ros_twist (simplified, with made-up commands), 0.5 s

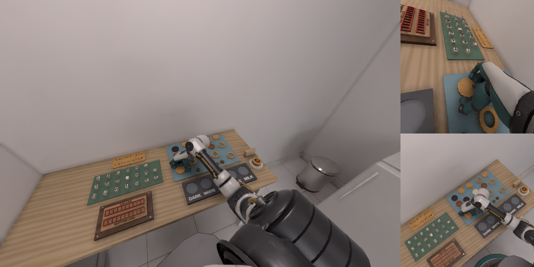R 472 -259 11, -14 19 -97, 82 57 0, 36, tips 16 11 113, 16 81 113, 6 44 75, -10 40 66, -21 39 60. Base. Camera 61 -59 661, 58 -49 -65, -64 -77 1

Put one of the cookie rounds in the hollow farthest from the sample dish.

twist: {linear: {x: 0.000, y: 0.000, z: -0.004}, angular: {x: 0.01, y: -0.01, z: 0.01}}
gripper: {position: 0.029}
thumb: {thumb_x: 0.000, thumb_y: 0.003, thumb_z: 0.003}
index: {index_x: 0.000, index_y: -0.007, index_z: -0.001}
middle: {middle_x: -0.002, middle_y: 0.000, middle_z: -0.005}
ring: {ring_x: 0.001, ring_y: 0.001, ring_z: -0.005}
little: {little_x: 0.000, little_y: -0.001, little_z: -0.004}
cmd_vel: {linear: {x: 0.000, y: 0.000}, angular: {z: 0.000}}
